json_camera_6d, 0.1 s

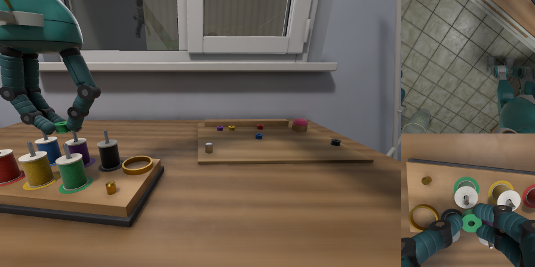R -192 -19 249, -1 94 34, -100 0 -3, 11, tips 0 -14 146, 12 14 146, -12 15 146. L -467 -240 -171, 0 94 34, 83 -19 53, 126, tips 0 75 145, 12 -74 147, -12 -74 147. Base. Head -34 20. Camera 196, 0 -94 -34
{"right": {"position": [-0.192, -0.019, 0.249], "rotation": [0.027, 0.341, -0.940, -1.000, 0.003, -0.028], "gripper": 0.011, "thumb": [0.000, -0.014, 0.146], "index": [0.012, 0.014, 0.146], "middle": [-0.012, 0.015, 0.146]}, "left": {"position": [-0.467, -0.240, -0.171], "rotation": [-0.559, -0.281, 0.780, 0.829, -0.190, 0.526], "gripper": 0.126, "thumb": [0.000, 0.075, 0.145], "index": [0.012, -0.074, 0.147], "middle": [-0.012, -0.074, 0.147]}, "base": [0.000, 0.000, 0.000], "head": [-0.593, 0.347]}

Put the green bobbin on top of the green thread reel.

{"right": {"position": [-0.189, -0.009, 0.244], "rotation": [0.028, 0.341, -0.940, -1.000, 0.003, -0.028], "gripper": 0.000, "thumb": [0.000, -0.005, 0.142], "index": [0.012, 0.008, 0.144], "middle": [-0.012, 0.007, 0.144]}, "left": {"position": [-0.467, -0.240, -0.170], "rotation": [-0.559, -0.281, 0.780, 0.829, -0.190, 0.526], "gripper": 0.126, "thumb": [0.000, 0.075, 0.145], "index": [0.012, -0.074, 0.147], "middle": [-0.012, -0.074, 0.147]}, "base": [0.000, 0.000, 0.000], "head": [-0.591, 0.347]}
